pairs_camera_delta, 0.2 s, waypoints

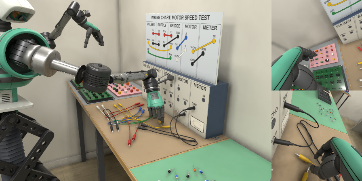R 120 138 1085, 17 93 32, 9 31 -95, 7, tips 15 30 124, 16 63 126, 6 43 74, -10 40 66, -22 39 59. L -239 -262 1322, 2 95 31, -70 23 -67, 96, tips 15 12 123, 21 -106 124, 4 -106 125, -13 -107 122, -28 -104 102. Base. Camera 510, -1 -95 -31

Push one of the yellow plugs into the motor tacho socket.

R: position x=+19 y=+24 z=+4 rotation rx=+0.3 ry=+2.8 rz=-1.1 grip=+1 thumb thumb_x=+0 thumb_y=+0 thumb_z=+0 index index_x=+0 index_y=+0 index_z=+0 middle middle_x=+0 middle_y=+0 middle_z=-1 ring ring_x=+0 ring_y=+0 ring_z=+0 little little_x=+0 little_y=-1 little_z=-1 | L: position x=+0 y=+0 z=+0 rotation rx=+0.0 ry=-0.1 rz=+0.2 | base forward=+0 left=+0 turn_left=+0.1
